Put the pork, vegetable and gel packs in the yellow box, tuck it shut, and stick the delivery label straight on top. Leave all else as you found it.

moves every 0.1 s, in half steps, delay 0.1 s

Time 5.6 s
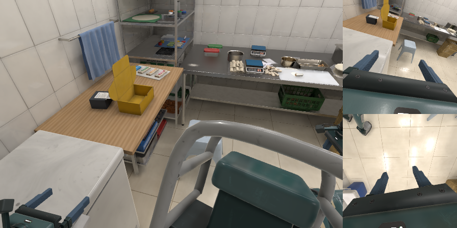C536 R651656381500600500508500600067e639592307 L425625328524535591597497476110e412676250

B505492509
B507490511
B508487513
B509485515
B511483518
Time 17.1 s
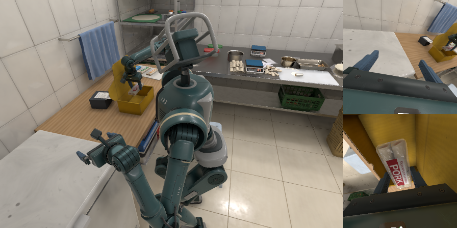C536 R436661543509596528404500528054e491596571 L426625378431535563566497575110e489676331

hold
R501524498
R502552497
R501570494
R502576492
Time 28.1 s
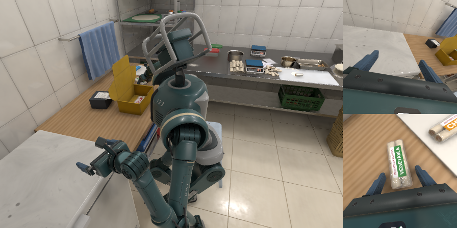C536 R435686614455573552576500565080e519603567 L429625367423535554556497583110e497676329

R500464500498502499487
R497458503492504494500
R495464506486504489500
R492472507481506485500
R492480507478508482500
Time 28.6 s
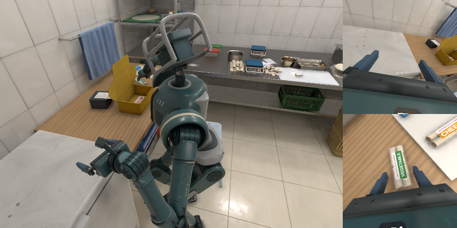C536 R435678615460578549577500563067e515593565 L429625367423535554556497583110e497676329

R491484505474510481500
R491484505474510481500
R492486504477508484500
R495488503482506488500
R496492502488504493500
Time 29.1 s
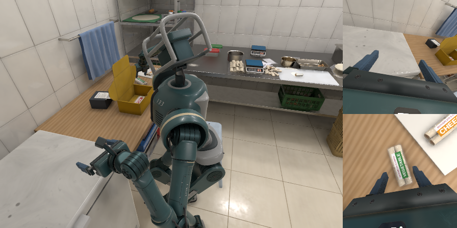C536 R432673617478592533583500556067e506591567 L429625367423535554556497583110e497676329

hold
hold
hold
R500512503502492501500
R499524504502484501500
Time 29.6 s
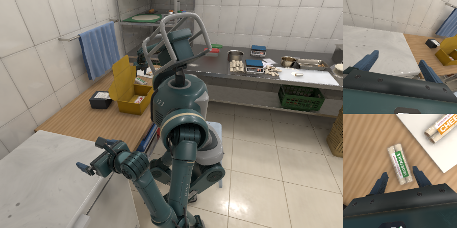C536 R432672617481594528584500555067e504593568 L429625367423535554556497583110e497676329

R492534509500484500500
R485542516500488500500
R486546514500494500500
R494542508
R497534503
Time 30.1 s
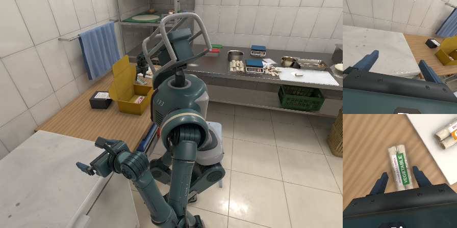C536 R430681620478594526577500564067e501598571 L429625367423535554556497583110e497676329

R499526502
R500514500
hold
hold
R500500500500500500479
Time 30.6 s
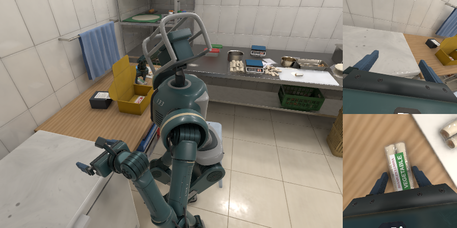C536 R429687620478594526577500564067e499600571 L429625367423535554556497583110e497676329

hold
hold
hold
hold
hold
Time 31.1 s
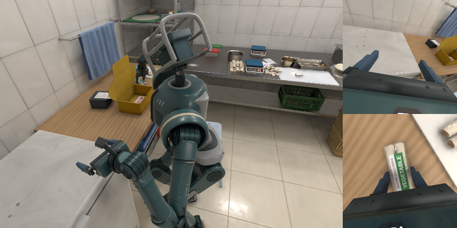C536 R429687620478594526577500564054e499600571 L429625367423535554556497583110e497676329

R500498500
R500482500
R503464497500498500500
R517450483500492500500
R532442467500482500500
R552444452500472500500
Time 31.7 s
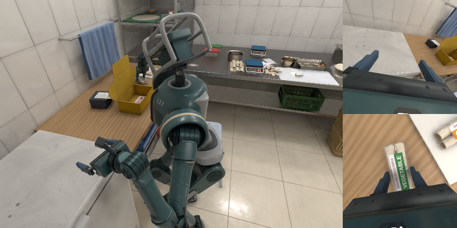C536 R432679618477594525574500568054e502597570 L429625367423535554556497583110e497676329

R563454438500466500500e587470462
R565458432500464500500e591482458
R564460431498464499500
R555464429500462497500
R544468430498462499500
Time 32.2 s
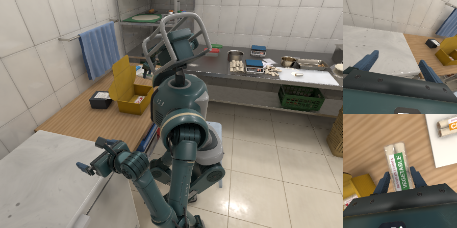C536 R448666600470594517548500587054e525589559 L429625367423535554556497583110e497676329

R528474440500462500500
R516482451500462500500e547548489
R509486461498462499500e543576504
R505488465498464499500e528568507
R502490463500464500500e515546504
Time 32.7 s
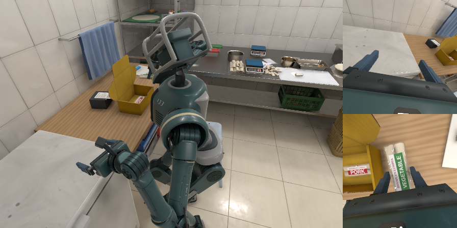C536 R454660586466594505514500599054e540598552 L429625367423535554556497583110e497676329

R499492463500462500500e509526502
R498492465500462500500e502516504
R496492463500464500500e499512504
R493494464500464500500e497514507
R492494462500464500500
